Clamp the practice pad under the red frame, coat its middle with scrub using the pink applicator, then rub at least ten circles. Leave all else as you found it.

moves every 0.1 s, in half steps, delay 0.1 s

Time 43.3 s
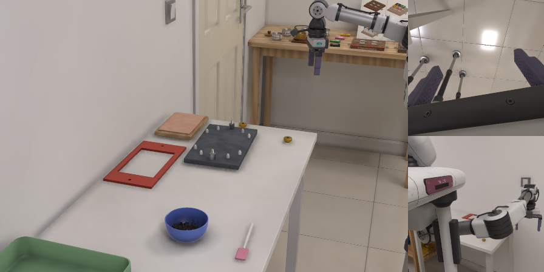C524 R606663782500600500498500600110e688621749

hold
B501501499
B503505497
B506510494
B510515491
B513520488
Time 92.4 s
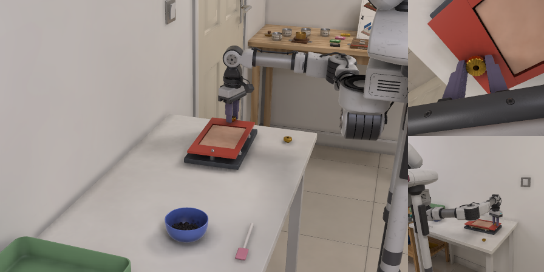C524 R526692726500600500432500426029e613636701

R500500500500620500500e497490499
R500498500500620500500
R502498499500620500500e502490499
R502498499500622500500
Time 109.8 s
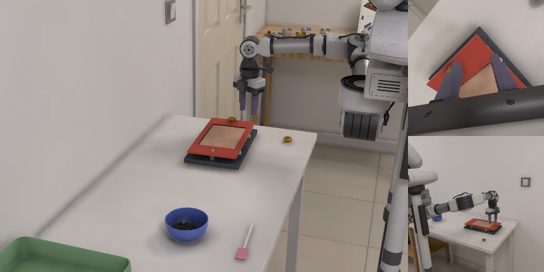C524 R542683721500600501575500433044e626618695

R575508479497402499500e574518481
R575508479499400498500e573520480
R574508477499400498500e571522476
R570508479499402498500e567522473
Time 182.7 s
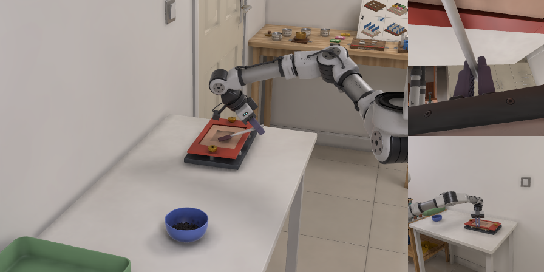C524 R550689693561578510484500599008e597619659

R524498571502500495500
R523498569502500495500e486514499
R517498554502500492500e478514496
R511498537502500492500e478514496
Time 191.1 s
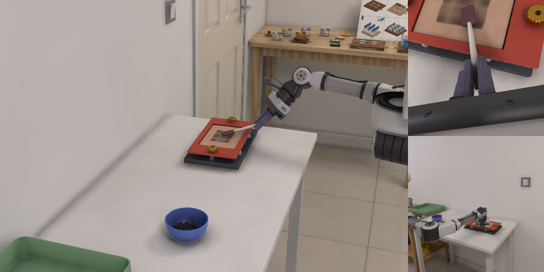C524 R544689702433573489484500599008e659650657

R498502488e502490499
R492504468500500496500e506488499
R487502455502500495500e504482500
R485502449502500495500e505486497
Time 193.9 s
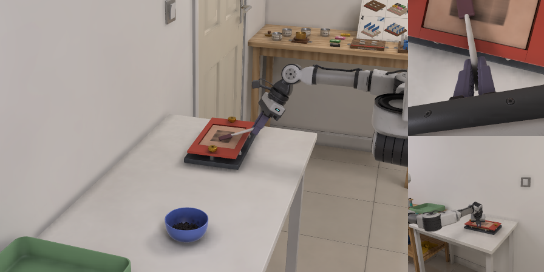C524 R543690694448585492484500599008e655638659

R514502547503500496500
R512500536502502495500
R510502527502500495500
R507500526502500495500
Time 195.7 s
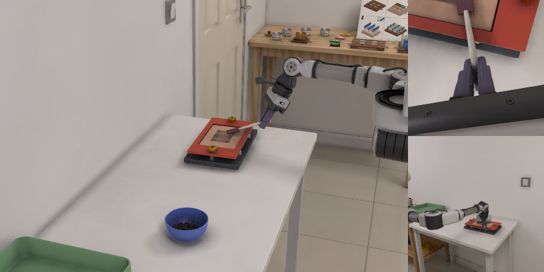C524 R551690705456590494485499599008e653636660

R491502457499498498500
R475500461500498496500
R462500475
R456500489
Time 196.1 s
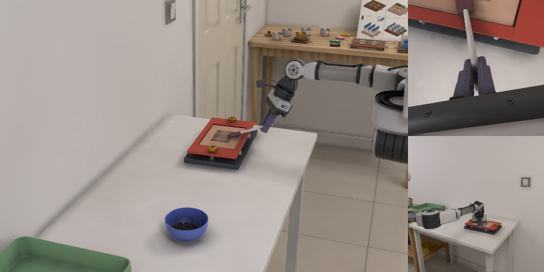C524 R550690697458590494484500599008e655634659

R457500509499500498500
R462500522501500497500
R476500535501500497500e463498511
R490500541501500497500e470494507
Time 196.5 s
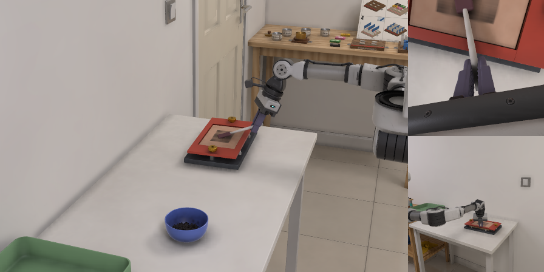C524 R541690697459591493484500599008e646634662

R509500543
R524500537501500497500
R538500525503502496500
R546500510
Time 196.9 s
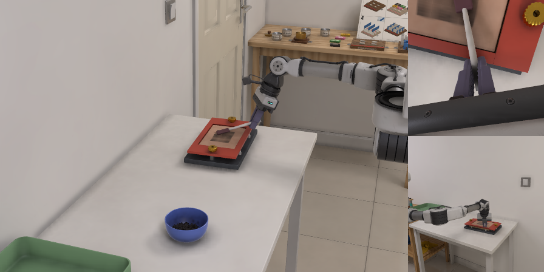C524 R542690706461592494484500599008e643634663

R545500492501500497500
R537500476500500496500e535486488
R523500463500500496500e530482489
R509502457e522484491
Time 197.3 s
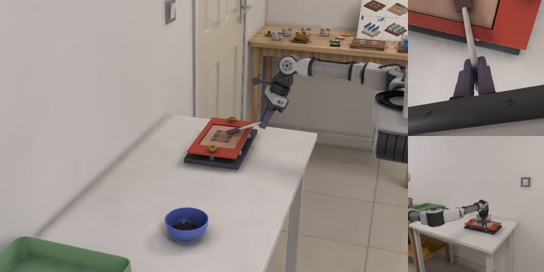C524 R551690705463593495485499599008e650633661

R491502457498498496500
R476500463498498496500
R464500474500498496500
R458500488501500497500
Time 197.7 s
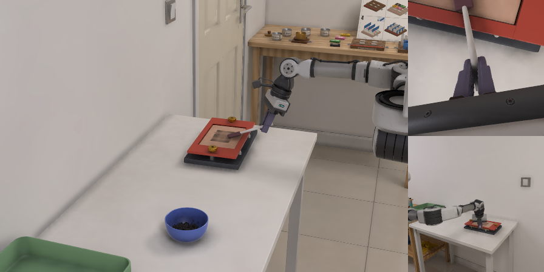C524 R550690696465593494484500599008e652631660

R457500509501500497500
R463500524
R476500535501500497500e460498510
R490500541e470498507
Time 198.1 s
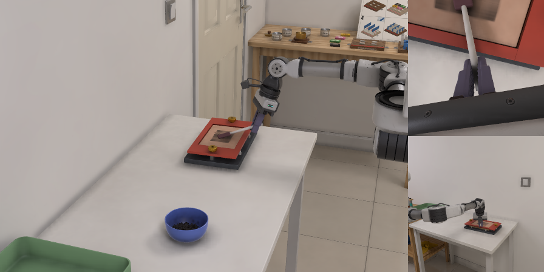C524 R542690697467594494484500599008e643631662

R509500543501502497500e484500504
R524502537501502497500e500500500
R536500526
R544500511501500497500
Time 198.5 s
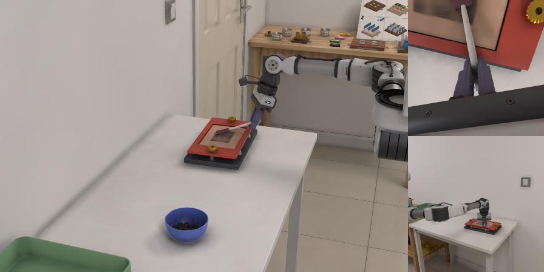C524 R542690705469595495484500599008e639631663

R543500491501500497500
R537500476501500497500
R526500464500500496500
R511500456e522484491
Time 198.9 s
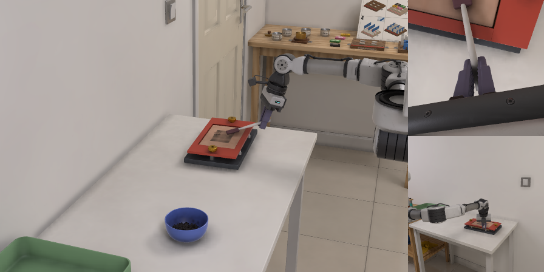C524 R551690705470595496485500599008e647630661

R491500457500498496500
R476500463
R464502474501500497500
R458502488501500497500
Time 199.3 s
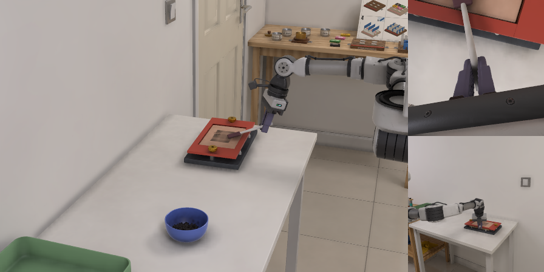C524 R550690696473596496484500599008e648628660

R456500507
R463500524499500498500e452500512
R477500537501500497500e459498508
R491500543e467498506
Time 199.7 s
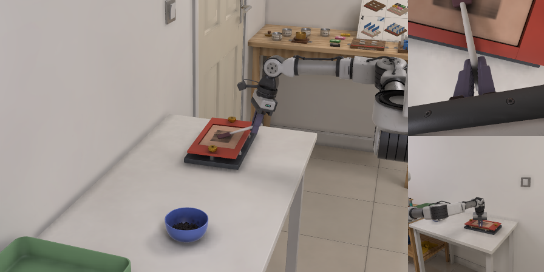C524 R542690697474597496484500599008e640628663

R509500543501500497500e486504503
R524498537501502497500
R537500523501502497500
R543500509501500497500
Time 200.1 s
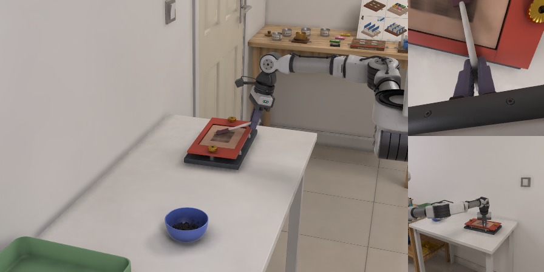C524 R543690705476597496484500599008e636628664

R543500491501500497500
R538500478501500497500
R524500465500500496500e530482489
R511500456
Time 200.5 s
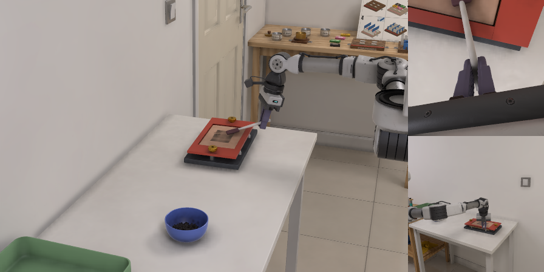C524 R551690704478597497485499599008e643628662

R492500455500500496500
R476502463
R462502475501498497500
R456500489
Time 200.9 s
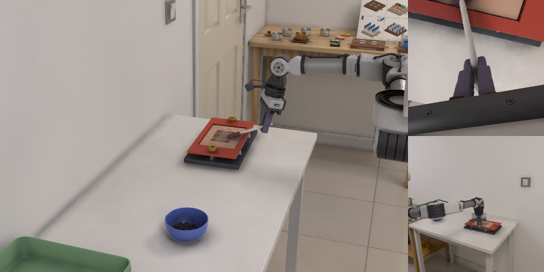C524 R551690696480598497485500599008e645625661

R456500507499500498500e451494510
R463500524499500498500e453500509
R477500537501500497500e459506508
R491500543501500497500e467506506
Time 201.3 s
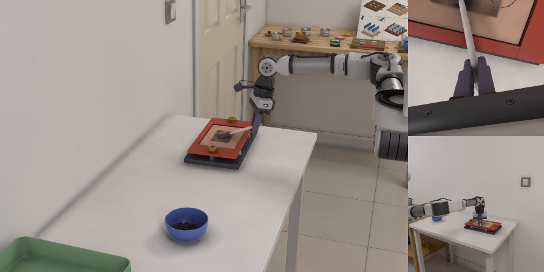C524 R542690697482598497484500599008e636625663

R509500543501502497500
R524500537503502496500
R538500525
R546500510501500497500
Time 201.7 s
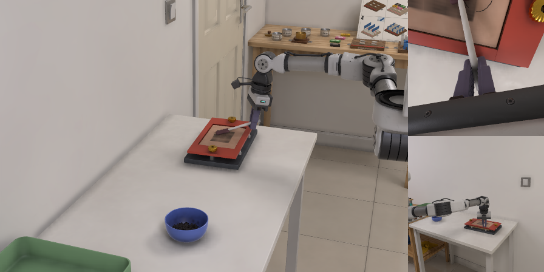C524 R543690705484599497484500599008e632626664

R543500491501500497500
R537500476
R524500465500500496500e531484490
R511500456e519482492
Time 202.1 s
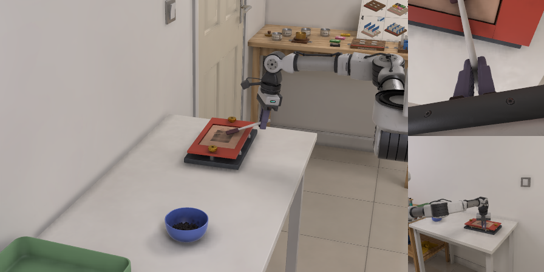C524 R552690704485599499485499599008e640625662

R491500457500498496500e503486496
R476502463e487490500
R462500475
R458500488501500497500
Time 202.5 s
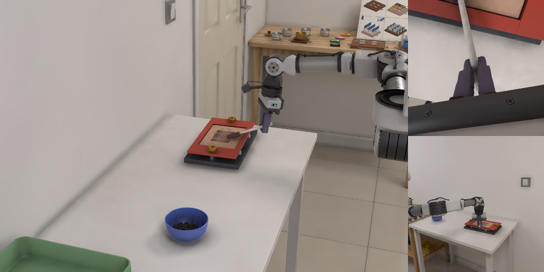C524 R551690696488599499484499599008e641622661

R458500506500500496500
R463500520501500493500
R477500517
hold
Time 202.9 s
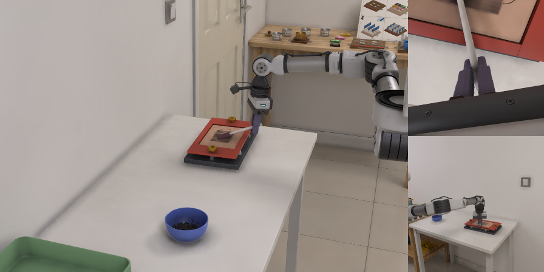C524 R542690696491600498484500599008e631623663

hold
hold
R500500521
R500500538501502497500
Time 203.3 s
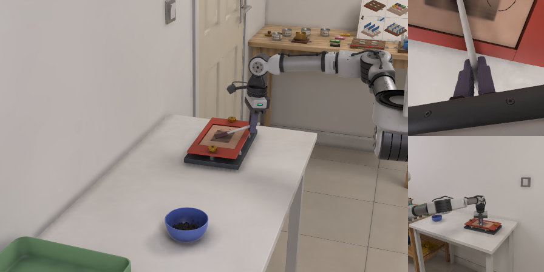C524 R541690697492600499484500599008e630623663

R509502543e483500502
R522502538501500497500
R536500526503500496500
R543500509
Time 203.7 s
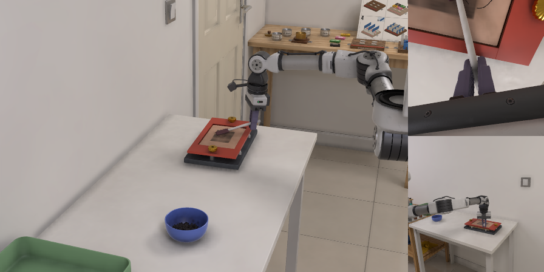C524 R543691705493600499484500599008e627624664

R545500490500500496500
R540500477
R524500465500500496500e529484491
R509500457e519480492
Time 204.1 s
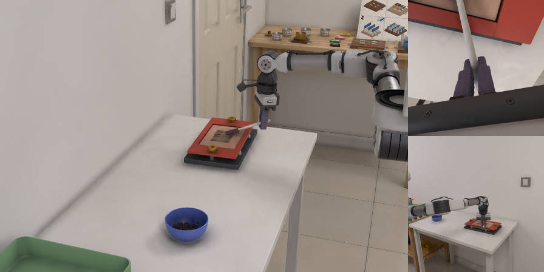C524 R552691704496600500484500599008e635623663

R490500455500500496500
R478500462
R465500476
R456500489499500498500
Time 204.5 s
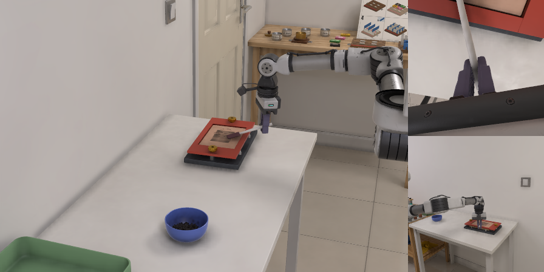C524 R551691695498600500485500599008e636620662

R456500507
R462500522501500497500e451506506
R476500535e461502503
R491500543501500497500
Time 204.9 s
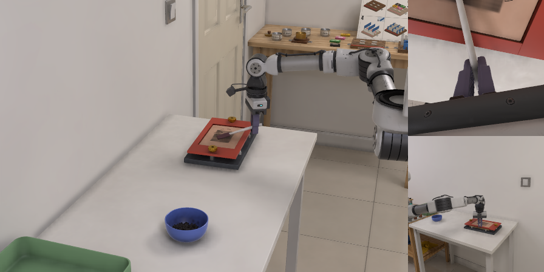C524 R543691696499600500485500599008e627621663

R509500543501500497500
R524500537503500496500
R538500525503500496500
R544500511
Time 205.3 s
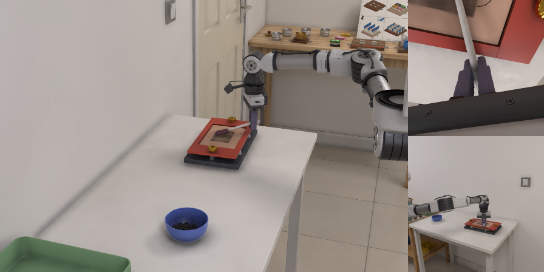C524 R544691704502600500484500599008e623622664

R544500493501500497500e536484495
R537500476
R525500462500500496500
R511500456
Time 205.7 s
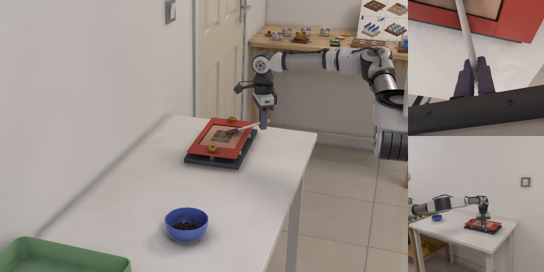C524 R552691704503600501484499599008e631620663

R491500457500500496500
R476500463
R462500475
R456500489499500498500e456496503
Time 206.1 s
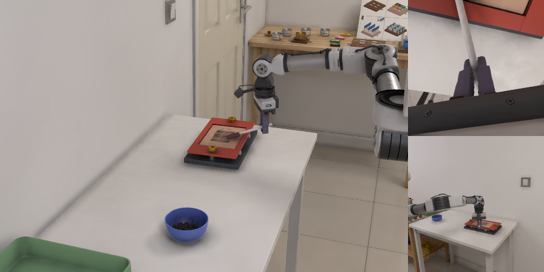C524 R551691695506600502484499599008e632618662

R456500507e450502504
R464500521501500497500
R478500536501500497500
R491500543501500497500
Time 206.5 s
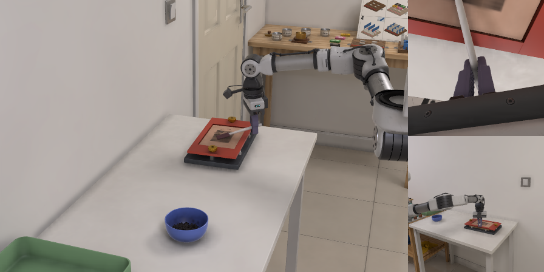C524 R543691696507600501484500599008e622619663

R509500543501500497500
R524500537501500497500
R536500526501500497500e518496500
R544500511503500496500e530488498
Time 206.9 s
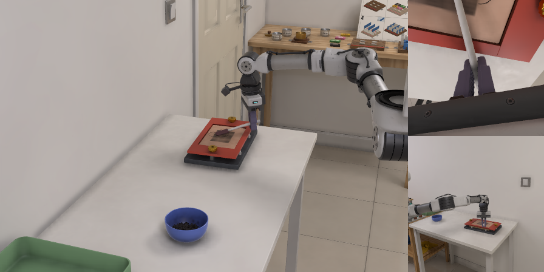C524 R544691704509600501484500599008e619622663

R543500491e538484496
R539500475501500497500e540484495
R526500464500500496500
R510500459
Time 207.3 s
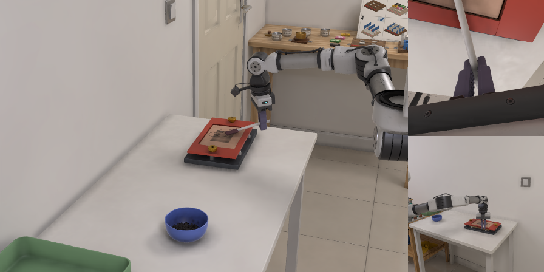C524 R553691703511599503484499599007e627619663

R491502457498500496500
R478500462
R464500474501500497500
R456500489501500497500e455498501
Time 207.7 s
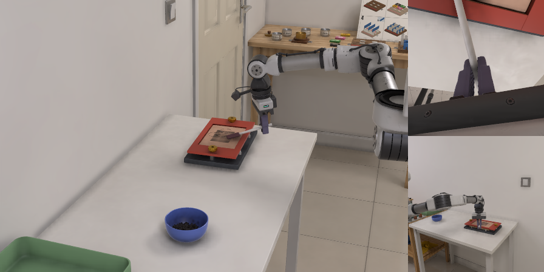C524 R552691695513599502484500599007e628617662

R456500507
R462498522501500497500
R476500535501500497500
R491500543501500497500
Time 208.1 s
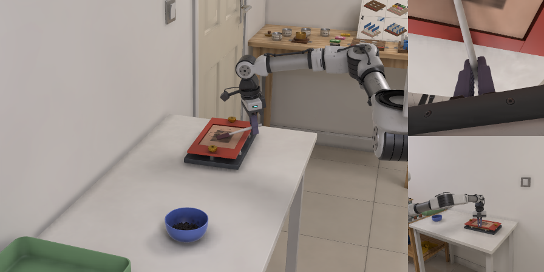C524 R543691696515599503484500599007e618618663

R509500543
R524500537501500497500
R537500523e519496501
R544500511501500497500e529484498
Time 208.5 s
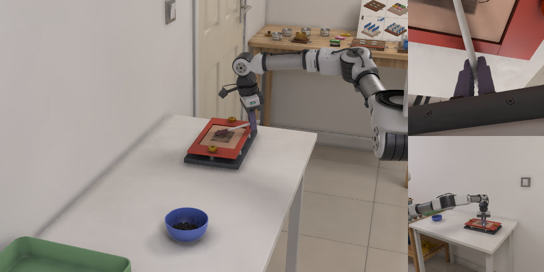C524 R544691704517598503484500599007e615621663

R544500493501500497500e538484498
R538500478501500497500e539486497
R523500463500500496500
R511500456500500496500
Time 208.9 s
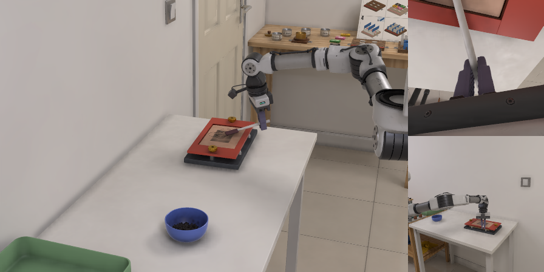C524 R553691703519598504484499599007e622618663

R493500456
R478500462501500497500
R462500475
R456500489498500496500e454502499
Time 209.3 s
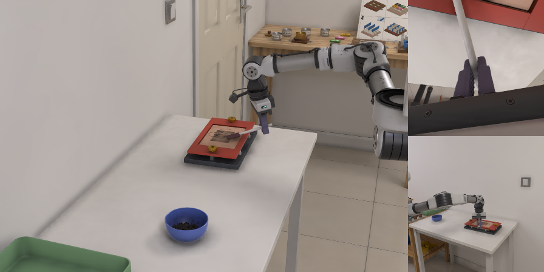C524 R552691695521598504485499599007e623616662

R456500507498500496500
R463498524501500497500
R476500535
R491500543501500497500
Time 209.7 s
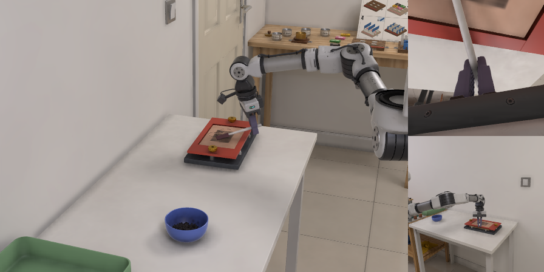C524 R544691695523597503484500599007e613618662

R509500543
R524500537501500497500
R538500525503500496500e521492500
R544500511e531484499
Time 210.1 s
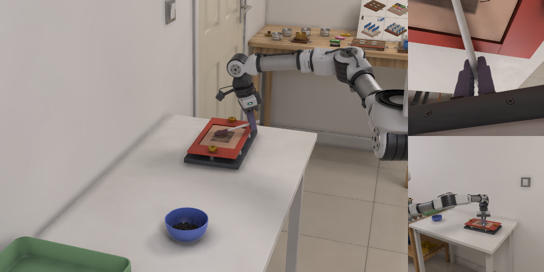C524 R544691704525597504484500599007e610621663

R543500491501500497500
R539500475
R526500464500500496500
R512500458
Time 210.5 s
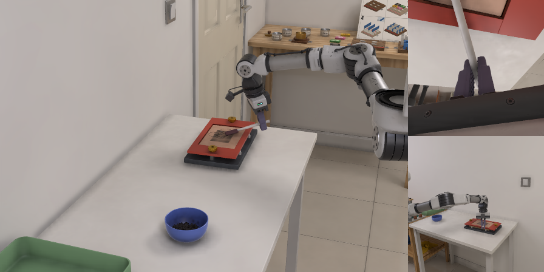C524 R553691703527596505484499599007e618618662

R490500455
R475500461500500496500e480492497
R462500475e461498498
R459500488502500495500e452504498
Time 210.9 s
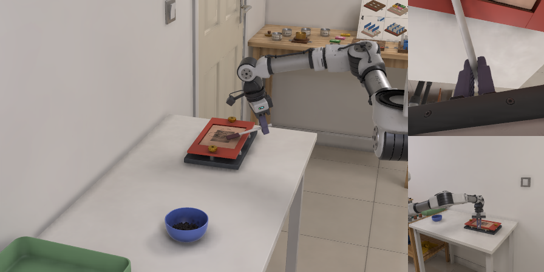C524 R552691694529596505484500599007e619616662

R473500496500500496500e468506499
Re486500499
hold
hold
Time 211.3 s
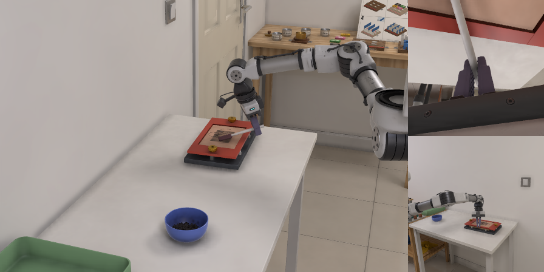C524 R547691693532595505484500599007e612616662

R501500506
R500500513
R488500520
R476500527501500497500
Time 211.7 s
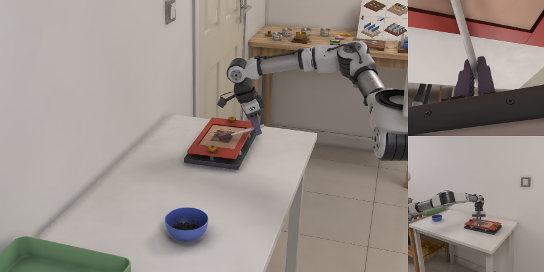C524 R547691694532595505484500599007e612616662

R478500536
R491500543501500497500
R509500543501500497500
R522500538503500496500
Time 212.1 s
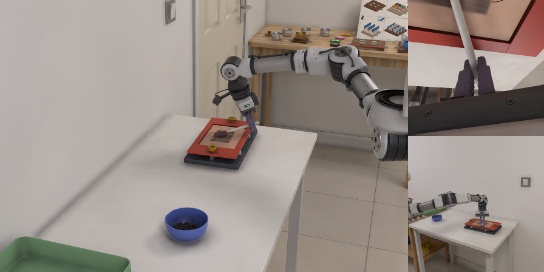C524 R543691701533594505484500599007e605620662

R538500525e522492502
R544500511501500497500e535488502
R544500493501500497500e539484502
R537500476500500496500e538480498
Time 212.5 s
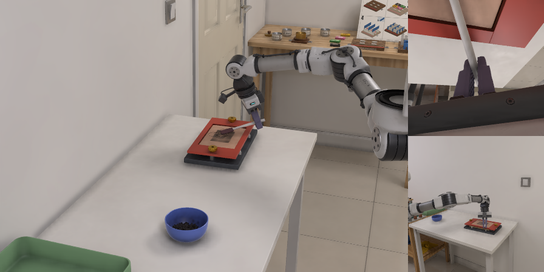C524 R550691707535593506484500599007e608619662

R526500464
R512500458
R491500457501500497500
R475500461500500496500
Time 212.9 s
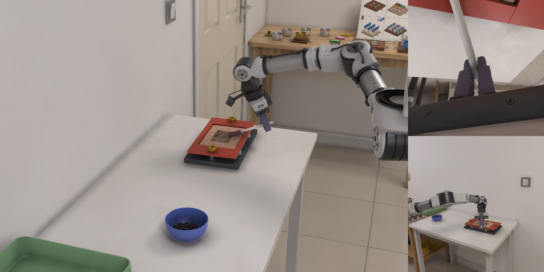C524 R556691700537593506484500599008e615616662

R462500475
R456500489498500496500
R459500508
R465500523501500497500e452510494
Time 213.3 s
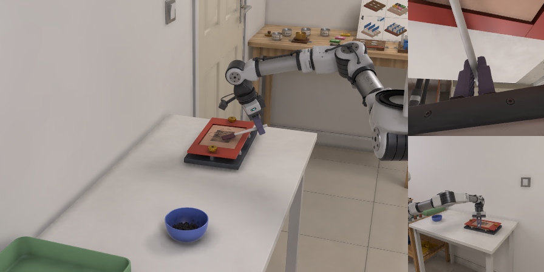C524 R549690695539592506484500599008e609617661

R477500537
R489500544501500497500
R509500543501500497500
R524500537503500496500
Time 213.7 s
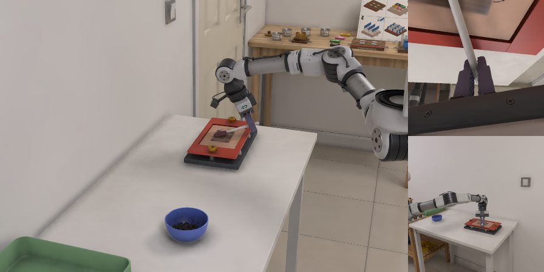C524 R544691701541591506484501599008e600620661

R538498525
R544500511501500497500
R544500493501500497500e540482504
R538500478501500497500e538476500
